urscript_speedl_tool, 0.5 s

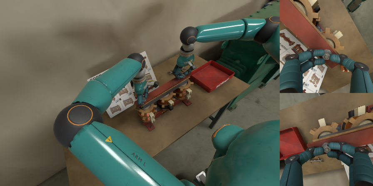R 162 529 523, 0 100 2, -95 1 -32, 8, tips 0 -14 129, 12 14 130, -12 9 130. L -66 529 384, -1 100 -1, -21 -2 -98, 10, tips 0 16 129, 12 -12 130, -12 -10 129. Base. Camera 755, -12 77 63, 99 16 0

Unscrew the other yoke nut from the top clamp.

speedl(in_tool([-0.001, 0.000, 0.000, 0.00, 0.01, -2.22]), a=5) # right
rq_move(255) # right
set_thumb([0.000, 0.000, 0.000]) # right
set_index([0.000, 0.000, 0.000]) # right
set_middle([0.000, 0.000, 0.000]) # right
speedl(in_tool([0.000, 0.000, 0.000, 0.00, -0.02, -2.23]), a=5) # left
rq_move(255) # left
set_thumb([0.000, 0.000, 0.000]) # left
set_index([0.000, 0.000, 0.000]) # left
set_middle([0.000, 0.000, 0.000]) # left
set_base([0.000, 0.000, 0.000])
